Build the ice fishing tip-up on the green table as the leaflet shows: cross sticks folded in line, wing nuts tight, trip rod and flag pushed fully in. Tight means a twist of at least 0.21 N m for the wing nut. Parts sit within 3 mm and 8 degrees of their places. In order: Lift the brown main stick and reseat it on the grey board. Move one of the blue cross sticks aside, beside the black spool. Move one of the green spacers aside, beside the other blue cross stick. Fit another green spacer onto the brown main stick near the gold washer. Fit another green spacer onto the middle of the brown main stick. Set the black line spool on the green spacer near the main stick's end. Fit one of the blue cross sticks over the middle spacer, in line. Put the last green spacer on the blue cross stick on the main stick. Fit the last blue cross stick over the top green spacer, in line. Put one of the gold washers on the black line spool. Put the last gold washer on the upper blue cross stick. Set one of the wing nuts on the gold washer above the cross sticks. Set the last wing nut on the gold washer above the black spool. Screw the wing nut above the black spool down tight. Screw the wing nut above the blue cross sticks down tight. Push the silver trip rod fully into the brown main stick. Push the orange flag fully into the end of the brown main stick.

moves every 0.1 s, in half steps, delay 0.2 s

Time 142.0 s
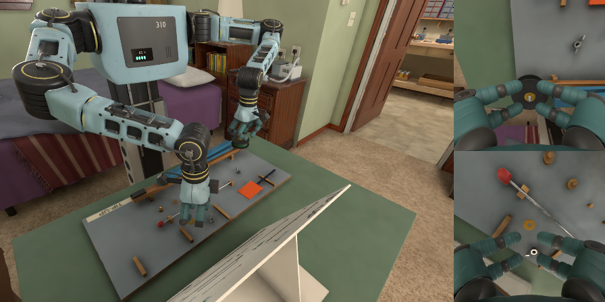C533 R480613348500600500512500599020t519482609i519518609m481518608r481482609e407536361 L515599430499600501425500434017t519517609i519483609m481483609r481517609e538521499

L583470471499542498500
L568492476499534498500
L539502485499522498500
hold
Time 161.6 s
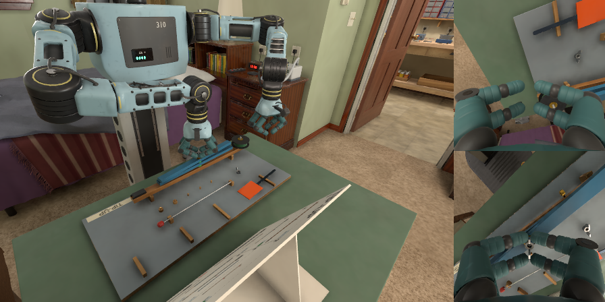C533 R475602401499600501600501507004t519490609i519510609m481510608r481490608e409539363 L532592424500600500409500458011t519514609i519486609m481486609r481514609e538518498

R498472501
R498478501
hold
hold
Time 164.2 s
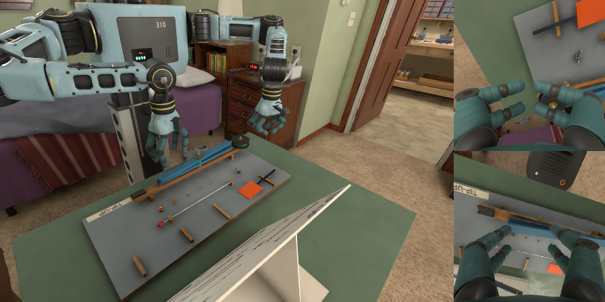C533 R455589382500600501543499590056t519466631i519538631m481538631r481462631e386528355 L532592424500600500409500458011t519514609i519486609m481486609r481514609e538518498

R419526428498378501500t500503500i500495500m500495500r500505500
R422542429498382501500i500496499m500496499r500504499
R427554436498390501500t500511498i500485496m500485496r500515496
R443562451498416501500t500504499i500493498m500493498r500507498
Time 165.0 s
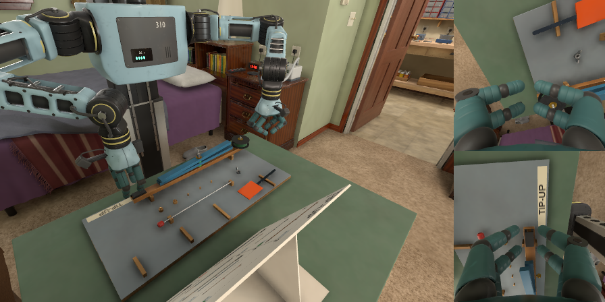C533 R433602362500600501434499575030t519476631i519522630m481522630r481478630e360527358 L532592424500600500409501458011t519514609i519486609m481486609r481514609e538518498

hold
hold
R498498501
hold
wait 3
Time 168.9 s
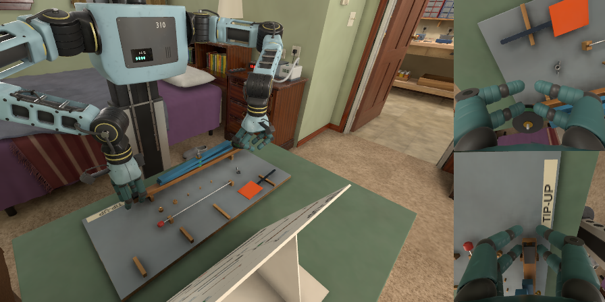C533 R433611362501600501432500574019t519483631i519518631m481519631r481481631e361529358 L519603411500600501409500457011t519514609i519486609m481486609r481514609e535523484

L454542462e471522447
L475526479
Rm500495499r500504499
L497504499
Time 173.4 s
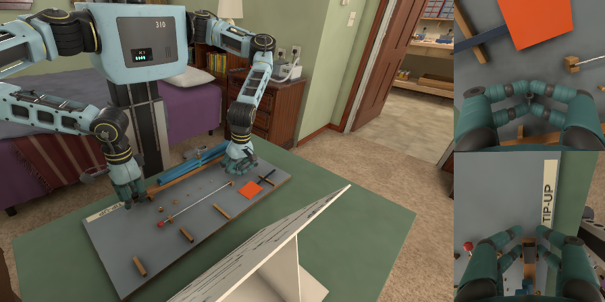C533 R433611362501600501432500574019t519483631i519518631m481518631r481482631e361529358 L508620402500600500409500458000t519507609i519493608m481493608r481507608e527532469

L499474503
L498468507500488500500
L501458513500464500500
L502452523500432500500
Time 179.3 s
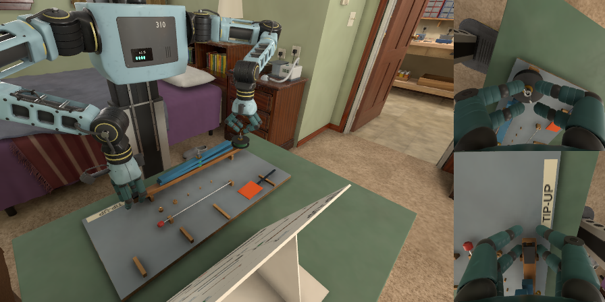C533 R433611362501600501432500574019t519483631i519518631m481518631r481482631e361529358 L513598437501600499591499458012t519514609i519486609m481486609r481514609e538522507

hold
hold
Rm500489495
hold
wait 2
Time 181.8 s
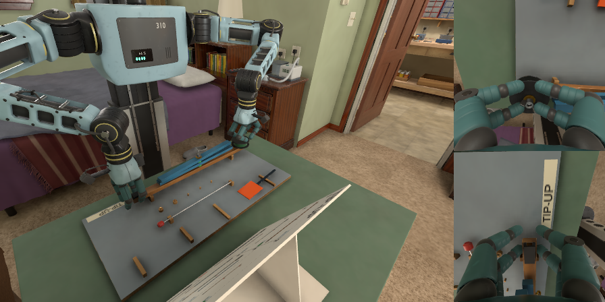C533 R433611362501600500432500574019t519483631i519518631m481518631r481482631e361530358 L514603430500600501424501435012t519514609i519486609m481485609r481515609e538522498

L477500500500640500500
L476500505501640502500m500501500
L479500508501630502500
L491498505501556502500
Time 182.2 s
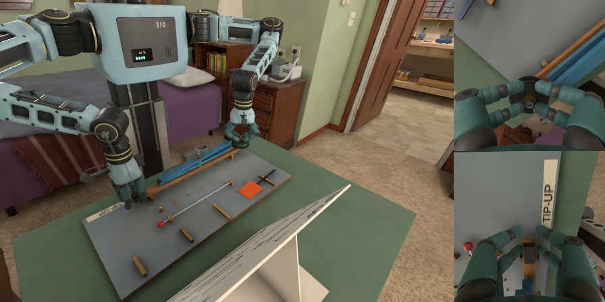C533 R433611362501600501432500574019t519483631i519518631m481518631r481482631e361529358 L511603429501600500401501511012t519514609i519486609m481485609r481515609e538520495

L506496500500464500500e501498502
L516490498500388500500
L523484498500356500500
L523480504499346498500
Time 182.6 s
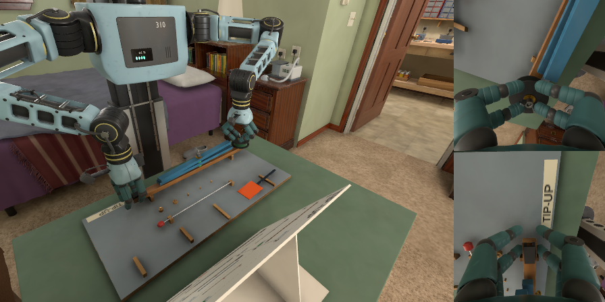C533 R433611362501600501432500574019t519483631i519518631m481518631r481482631e361529358 L510603430500600500406500534012t519514609i519486609m481486609r481515610e538520495

L523480509499346498500e503494520
L520484514499344498500
L518486519500344500500
Rm500488496 L513490523500344500500
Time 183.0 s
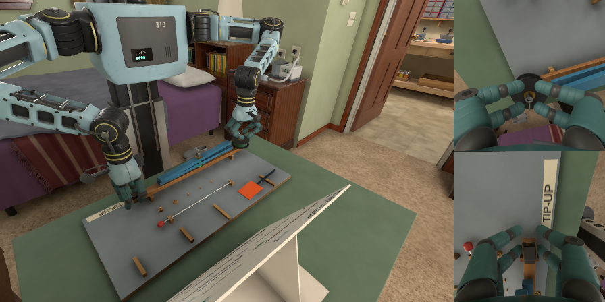C533 R433611362501600501432500574019t519483631i519518631m481518631r481482631e361529358 L513600430500600500414500449012t519514609i519486609m481486609r481515610e538520497

Rr500512496 L509496524500346500500
L501498525500346500500e500502522
L497500525500346500500
L492500524502344499500
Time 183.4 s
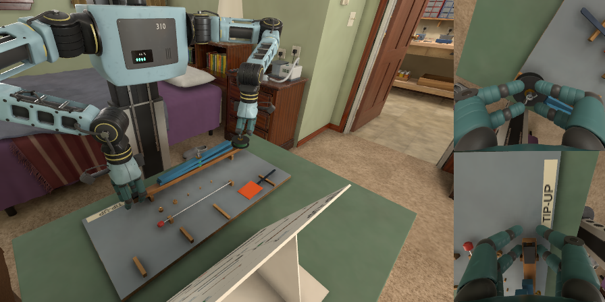C533 R433611362501600501432500574019t519483631i519518631m481518631r481482631e361530358 L516599433500600500485500401012t519514609i519486609m481486609r481515610e538520502

L488502524502344499500
L484506519500344500500
L479512517500350500500
L483510511500390500500
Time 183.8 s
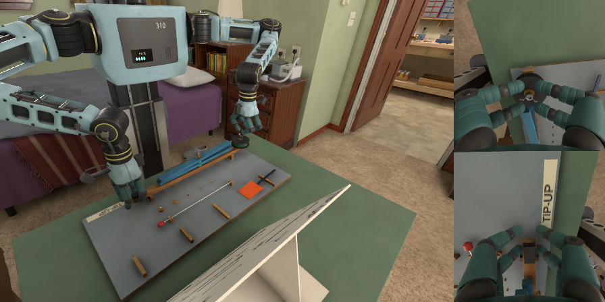C533 R433611362501600501432500574019t519483631i519518631m481518631r481482631e361530358 L515599437500600500568500426012t519514609i519486609m481486609r481515610e538521506

L489506506500438500500e499504498
L497502503e500494494
Le500494494
hold
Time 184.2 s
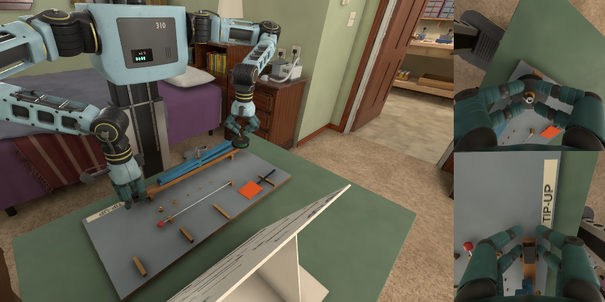C533 R433611362501600501432500574019t519483631i519518631m481518631r481482631e361530358 L512600438500600500597500477012t519514609i519486609m481486609r481515610e538524507

Rr500513497
L503502501500522500500
L509514496500568500500
Rm500487496 L514518492500614500500
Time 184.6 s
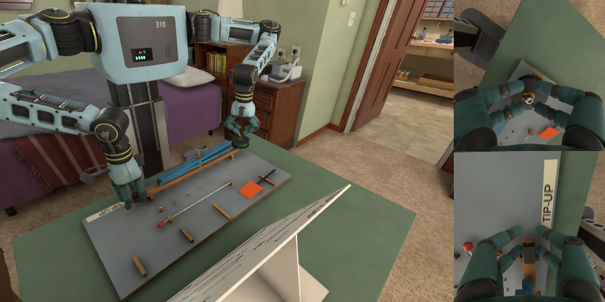C533 R433611362501600501432500574019t519483631i519518631m481518631r481482631e361529358 L512601439500600500597500477012t519514609i519486609m481486609r481515610e538523507

L517516487500642500500
Rr500512495 L515508484500652500500m500499500e502492482
L512502481500656500500e502488476
L507500478500656500500r500500499e501490474
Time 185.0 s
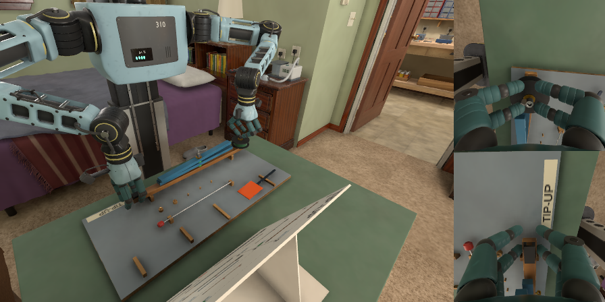C533 R433611362501600500432500574019t519483631i519518631m481518631r481483632e361529358 L514603437500600500566500425012t519514609i519486609m481486609r481515609e538523506

L500500478500656500500e500492472
L494500479500656500500e500494472
L490500480498656501500e499490470
L485498482498656501500
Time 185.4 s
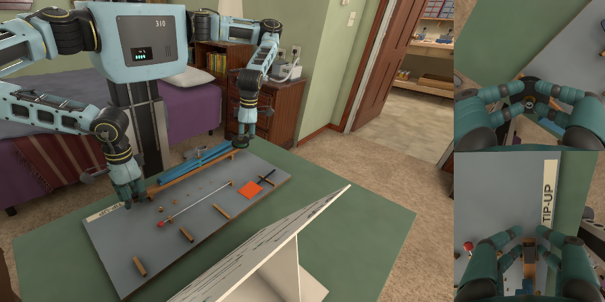C533 R433611362501600501432500574019t519483631i519518631m481518631r481482631e361529358 L516604433500600501483501401012t519514609i519486609m481485609r481515609e538522502

Rr500512495 L482498486498656501500m500501500r500499500
Rm500487495 L477498490498656501500
L476498494498654501500
L475498501500654500500e499492485
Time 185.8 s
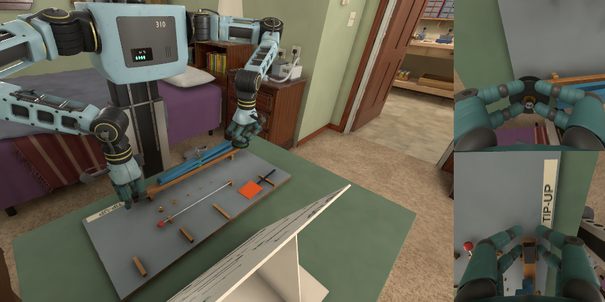C533 R433611362501600501432500574019t519483631i519518631m481518631r481482631e361529358 L513604430500600501413500451012t519514609i519486609m481485609r481515609e538520497

L474500505500654500500e499488487
L481498507500610500500e501486491
L496496501500518500500
L512492498500428500500r500499500
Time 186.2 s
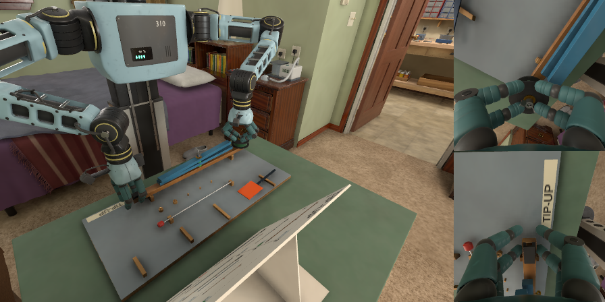C533 R433611362501600501432500574019t519483631i519518631m481517631r481482631e361529358 L509604430500600500407500536012t519514609i519486609m481485609r481515609e538519495

Rm500488495 L520486497500370500500
Rr500513495 L524484502500350500500
L524482508500346500500e502502523
L522482513500346500500r500501500e501498521
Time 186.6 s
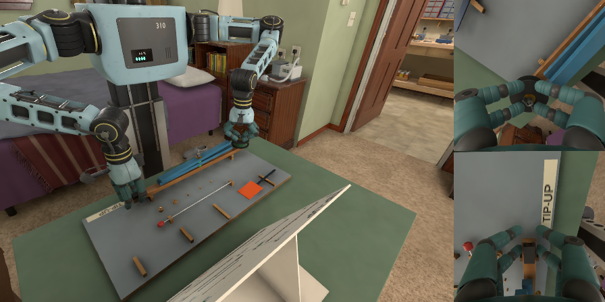C533 R433611362501600501432500574019t519483631i519518631m481517631r481482631e361530358 L511602429500600500400500503012t519514609i519486609m481486609r481514609e538519495

L519484516499344498500e501494521
L514490520499344498500
L509494524499344498500
L505498526500346500500
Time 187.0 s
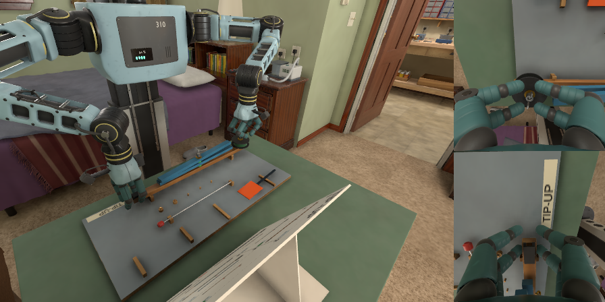C533 R433611362501600501432500574019t519483631i519518631m481517631r481482631e361529358 L515599431500600500435500424012t519514609i519486609m481486609r481515609e538519499

Rm500488496 L499498526500346500500
L495498526500346500500e499506520
Rr500513496 L490500523500344500500e499502515
L484502521500344500500
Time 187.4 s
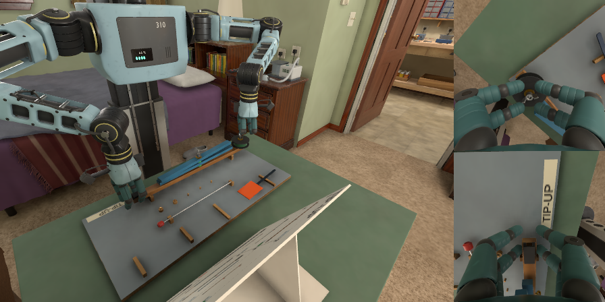C533 R433611362501600501432500574019t519483631i519518631m481517631r481482631e361529358 L516599435500600500518500402012t519514609i519486609m481486609r481515609e538520504

L481510518500344500500
L485516512500390500500
L497524503501482502500
L509524495501574502500
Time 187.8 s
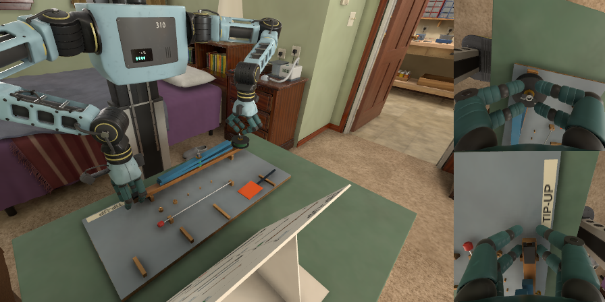C533 R433611362501600501432500574019t519483631i519518631m481518631r481482631e361529358 L513600438500600500588499452012t519514609i519486609m481486609r481515609e538521507

L515518488500630500500e500494478
L515508484500650500500
L512502481499654498500
L507500478500656500500r500499500
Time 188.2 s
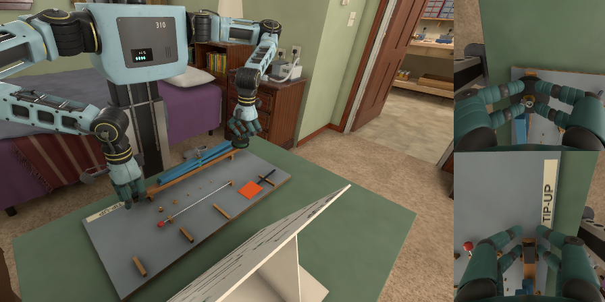C533 R433611362501600500432500574019t519483631i519518631m481518631r481482631e361529358 L514603437500600500566500425012t519514609i519486609m481486609r481515609e538522505

L500500478500656500500
L494500479500656500500e500492472
L490500480498654501500e499488468
L485500482498654501500m500499500
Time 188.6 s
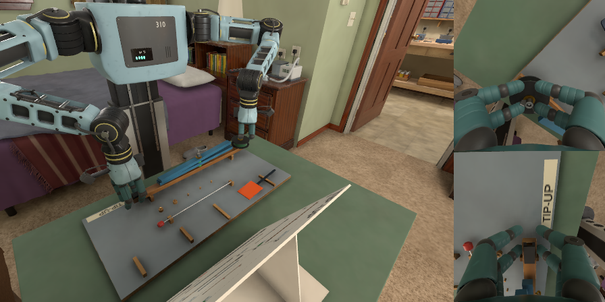C533 R433611362501600500432500574019t519483631i519518631m481518631r481482631e361529358 L516604433500600501483501401012t519514609i519486609m481486609r481515609e538521501

L482500486498656501500
Rr500513495 L479498489498656501500
L477498496498656501500
L477498500500656500500m500501500e500488483
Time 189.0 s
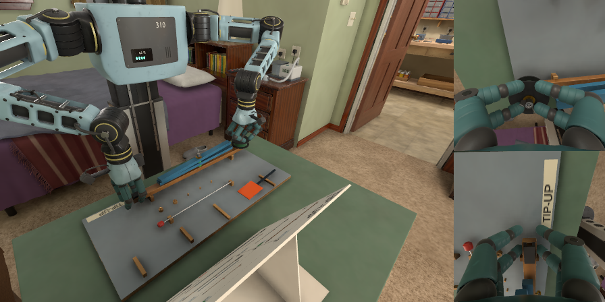C533 R433611362501600501432500574019t519483631i519518631m481518631r481482631e361529358 L513604430500600501413500451012t519514609i519486609m481485609r481515609e538519497

L477500507500656500500
L479500508500632500500r500499500
L486500508498586501500
L493500505
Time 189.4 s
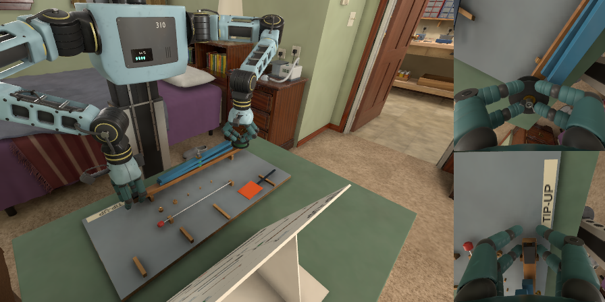C533 R433611362501600501432500574019t519483631i519518631m481518631r481482631e361529358 L509604430500600501407500537012t519514609i519486609m481485609r481515609e538518494

hold
hold
Lr500499500
L500500500500494500500
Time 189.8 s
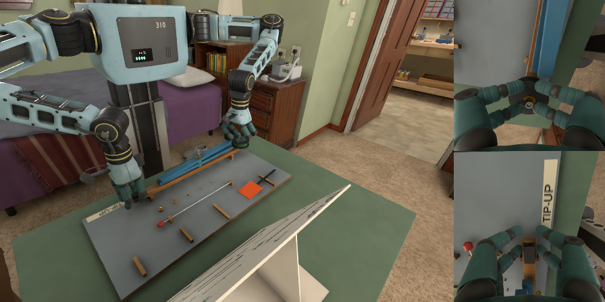C533 R433611362501600501432500574019t519483631i519518631m481518631r481482631e361529358 L508604430500600500420500561012t519514609i519486609m481485609r481515609e538518494

L506498498500456500500
L513494495500408500500
L520490497500368500500e501504508
Rm500487496 L523484500500352500500e502498510
L524482506500346500500r500501500
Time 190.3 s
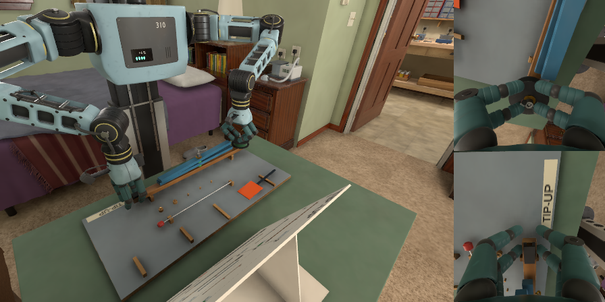C533 R433611362501600501432500574019t519483631i519518631m481518631r481482631e361529358 L509603430500600500410500543012t519514609i519486609m481485609r481514609e538518494

L523480509500346500500
L518482514500344500500
L517486517500344500500
L513492523502344499500e502498523
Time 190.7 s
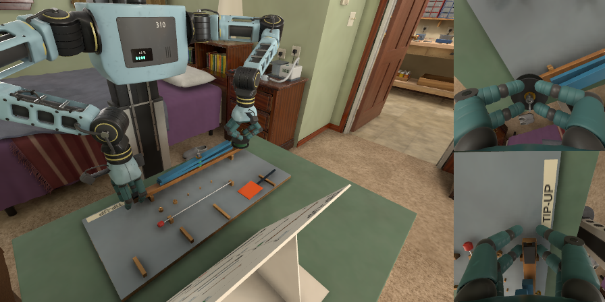C533 R433611362501600501432500574019t519483631i519518631m481518631r481482631e361529358 L513601430500600500409500459012t519514609i519486609m481486609r481514609e538518497

L509496524502346499500
L501498525502346499500
L497500525500346500500
L492500524500344500500
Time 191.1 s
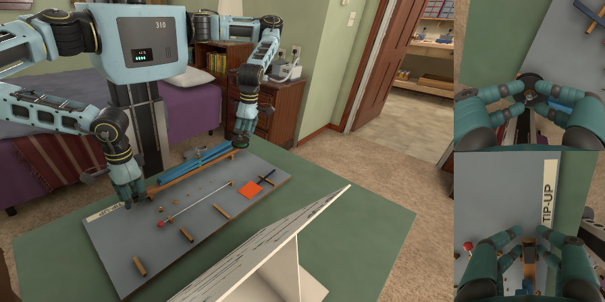C533 R433611362501600501432500574019t519483631i519518631m481518631r481482631e361529358 L516599433500600500474500403012t519514609i519486609m481486609r481515609e538518502

L488500524500344500500e499504515
L484506519502344499500e499510509
L480512516502356499500e500512504
L490520508502434499500e500510494
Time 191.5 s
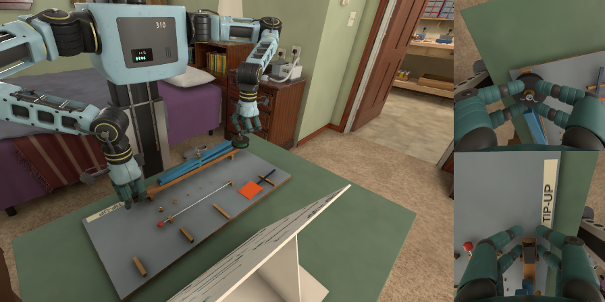C533 R433611362501600501432500574019t519483631i519518631m481518631r481482631e361529358 L515599437500600500559500419012t519514609i519486609m481486609r481515609e538520506

L502526499500530500500
L514522491500608500500
L516512485500642500500
L513504482500654500500e501494480
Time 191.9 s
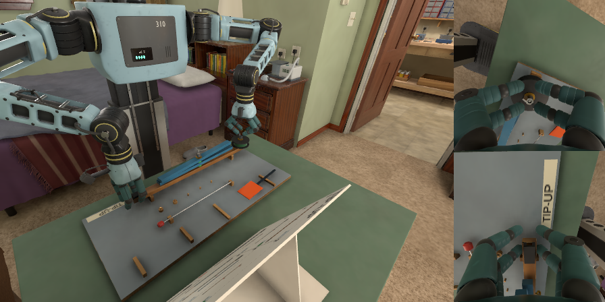C533 R433611362501600501432500574019t519483631i519518631m481518631r481482631e361529358 L513602438500600500590500456012t519514609i519486609m481486609r481515609e538521506

L509500479500656500500e502486476
L502500478500656500500
L498498477498656501500r500499500
L492500479498656501500
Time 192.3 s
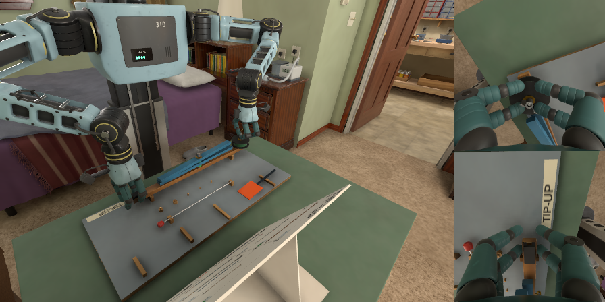C533 R433611362501600501432500574019t519483631i519518631m481518631r481482631e361529358 L515604435500600501527501404012t519514609i519486609m481485609r481515609e538521503

L488500481498656501500
L483500483500654500500e499488470
L480500486500654500500
L477498491500654500500r500499499
